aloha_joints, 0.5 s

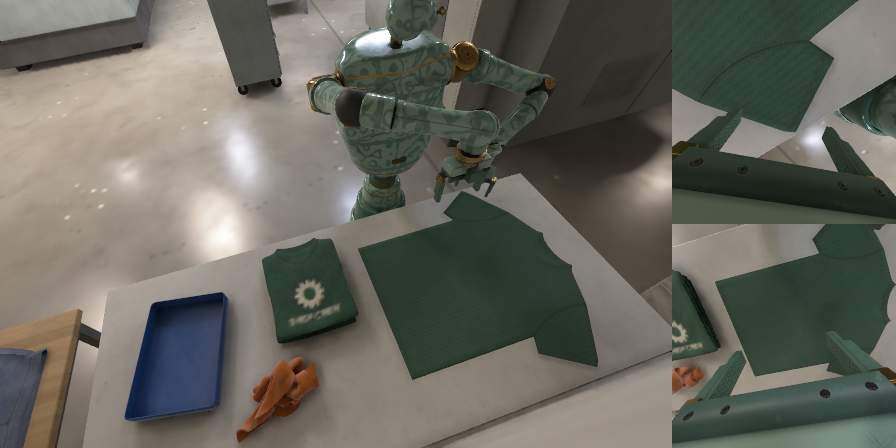R joints 118 4 -108 73 -93 99 -147, 488 8 1187, 0 0 -100, 0 100 0, 110. L joints 56 66 -92 130 79 -87 46, 274 271 895, -1 0 -100, -76 -65 1, 110. Torso joints 421. Base. Camera 981 -448 1853, -60 12 -79, 29 95 -7
[0.969, 1.155, -1.614, 2.269, 1.375, -1.518, 0.801, 1.00, 2.052, 0.071, -1.893, 1.270, -1.616, 1.730, -2.574, 1.00, 0.421, 0.000, 0.000, 0.000]

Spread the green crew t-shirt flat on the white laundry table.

[1.064, 1.112, -1.802, 2.294, 1.263, -1.455, 0.776, 1.00, 2.053, 0.072, -1.893, 1.271, -1.616, 1.730, -2.574, 1.00, 0.420, 0.000, 0.000, 0.000]
